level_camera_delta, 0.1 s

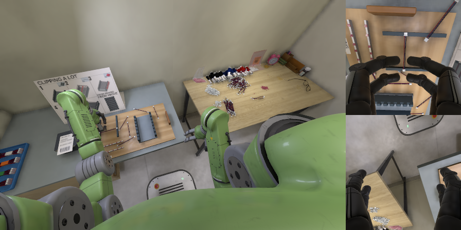R 149 603 228, 0 100 10, -100 0 3, 126, tips 18 -79 144, 18 78 144, -18 78 144, -18 -78 144. L -428 633 315, 0 100 0, -32 0 95, 11, tips 18 13 131, 18 -14 131, -18 -14 131, -18 14 131. Base. Camera 725, 0 85 53, 100 0 0

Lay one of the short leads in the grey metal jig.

R499509500500500500500t500500500i500500500m500500500r500500500 L500509500500500500499t500500500i500500500m500500500r500500500 B500500500
